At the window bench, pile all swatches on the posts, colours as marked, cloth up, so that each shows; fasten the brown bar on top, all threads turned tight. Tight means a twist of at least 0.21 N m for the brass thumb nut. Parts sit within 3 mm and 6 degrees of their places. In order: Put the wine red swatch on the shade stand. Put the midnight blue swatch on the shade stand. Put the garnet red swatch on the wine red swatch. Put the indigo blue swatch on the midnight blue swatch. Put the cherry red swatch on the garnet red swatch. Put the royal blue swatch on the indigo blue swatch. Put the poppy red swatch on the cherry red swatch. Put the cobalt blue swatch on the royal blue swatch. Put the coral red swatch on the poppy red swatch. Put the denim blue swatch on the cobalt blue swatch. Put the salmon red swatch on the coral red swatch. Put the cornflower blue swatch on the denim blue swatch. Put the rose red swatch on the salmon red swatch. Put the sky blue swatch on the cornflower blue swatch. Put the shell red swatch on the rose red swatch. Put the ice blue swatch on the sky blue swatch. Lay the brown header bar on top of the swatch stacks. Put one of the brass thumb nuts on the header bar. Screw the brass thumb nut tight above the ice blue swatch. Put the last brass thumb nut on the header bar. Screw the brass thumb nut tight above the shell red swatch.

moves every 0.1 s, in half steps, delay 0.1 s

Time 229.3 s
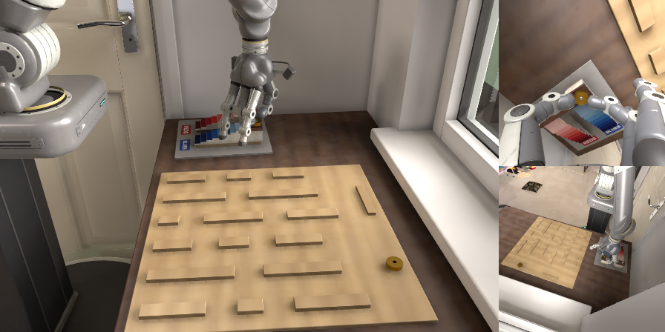C530 R502619510500600500442500418019t500477658i530598675m500520660r470595676e441481474

R500500500500454500500t500499500i500501500m500501500
R500500500499416502500t500497500i500501500m500502500
R500500500500400500500m500503500
R500500500500396500500i500506497r500507497e510510467
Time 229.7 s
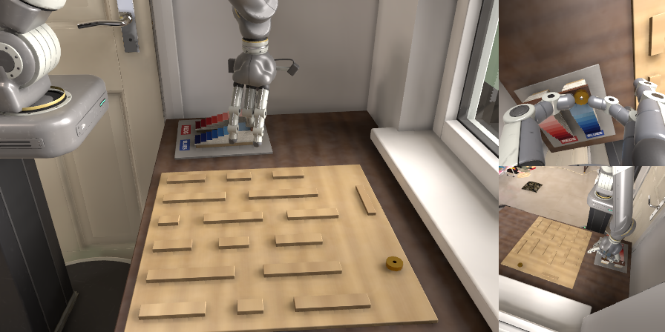C530 R502619510499600500472500404021t500476658i530599675m500520660r470595676e442482472

R501500498500396500500i500514491r500516491
R503500499500398500500i500518488m500501500r500517490
R502500501500396500500i500516488r500516490
R499500502500396500500i500512491r500512491e514512467
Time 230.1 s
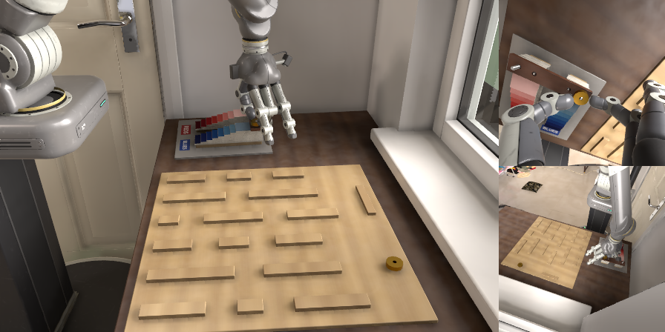C530 R502619510500600499558499418025t500474658i530614666m500523660r470610667e444484466

R500500500500398500500t500501500i500508494r500510492
R500500500499398502500r500508494
R499500502499396502500
R500500500500396500500i500502498e512516466
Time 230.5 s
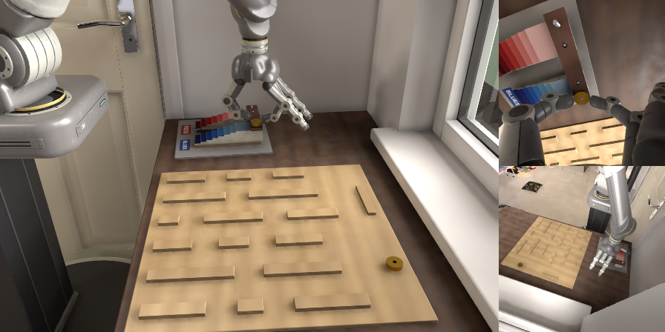C530 R502619510501600499597499475025t500475658i530623659m500523660r470623658e446486459

R499500497502398501500
R500500500500398500500
R499500502500396500500i500503497
R499500502499404502500
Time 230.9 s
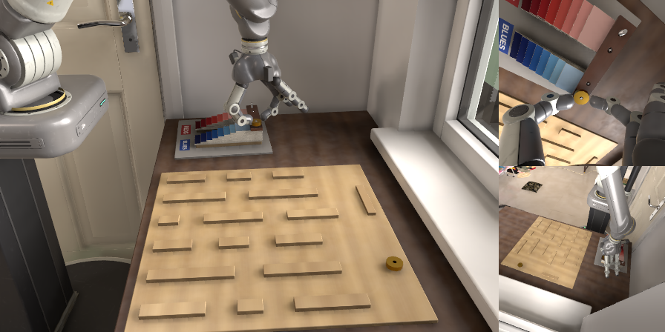C530 R502619510501600500580499560025t500475658i530623659m500523660r470625657e449490452

R501500498499442502500e509516482
R500500500500480500500
hold
hold
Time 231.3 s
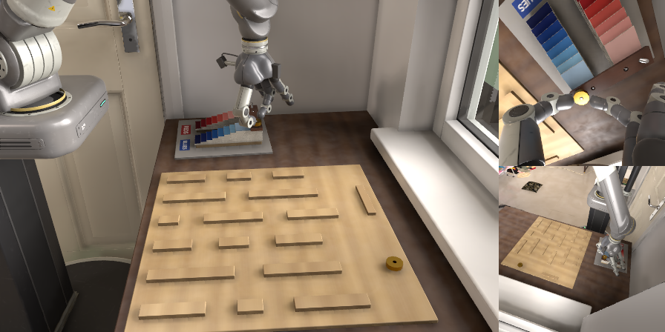C530 R502619510501600500553499585025t500475658i530622659m500523660r470625657e450493448

Rt500504500i500502498m500496500
R500500500500502500500t500505500m500495500
Rm500495500
R500500500500510500500t500499500i500503497m500499500
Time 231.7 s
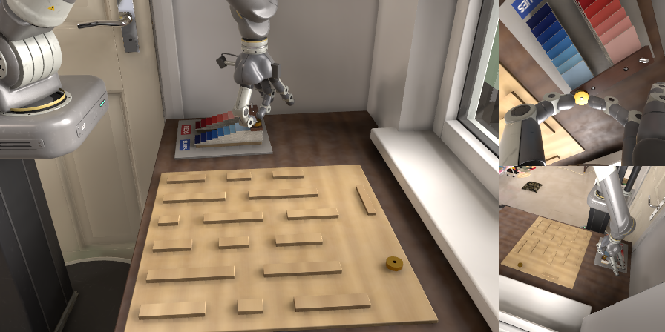C530 R502619510501600500553499585020t500477658i530621660m500520661r470625657e450492449

R500502500500546500500t500501498i500502498m500496497r500499501
R500502500500582500500t500504497i500498501m500492495r500495504
R500500500500598500500t500506497i500495504m500490495r500491507e492484525
R501500498500602500500i500493505
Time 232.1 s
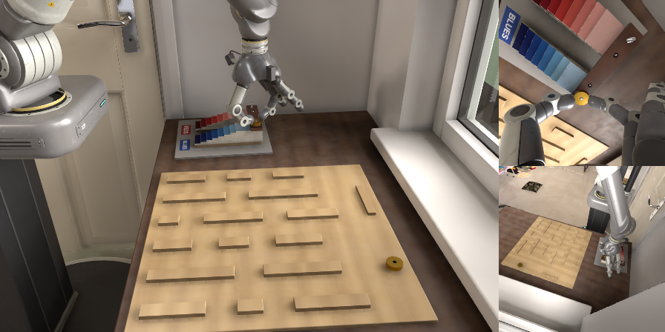C530 R502619510501600500578500562020t500477658i530619662m500520660r470623659e449490452

R501500498500604500500i500495504r500492506
R500500500500604500500i500497502r500492505
R500500500500604500500r500492505e488488528
R500500500500604500500i500499500r500492505
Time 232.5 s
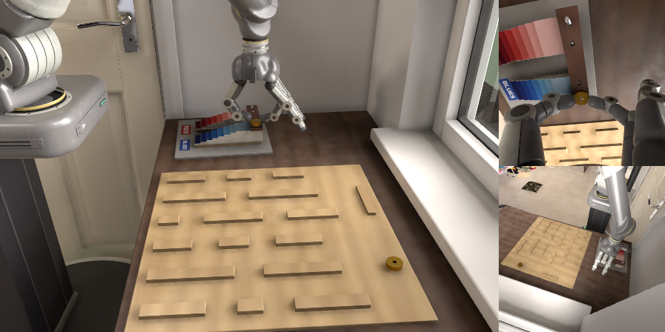C530 R502619510500600500598500478020t500477658i530608670m500520660r470610668e447487458

R498500499498604499500i500501499r500492505
R498500499498604499500r500492505e488488528
R498500499500602500500r500491504
R498500499500602500500
